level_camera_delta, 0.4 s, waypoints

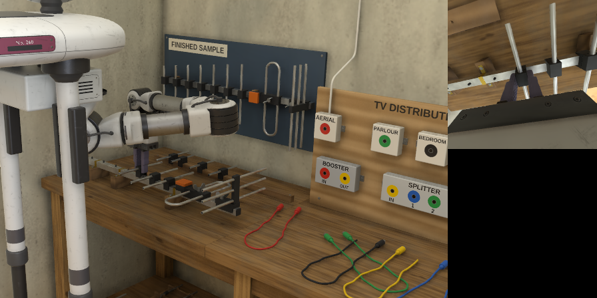R -247 580 1799, 0 100 0, 75 0 -66, 21. Base. Camera 665, 1 27 96, 100 -3 0

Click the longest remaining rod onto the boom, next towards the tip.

R500520500500500500479 B500500500
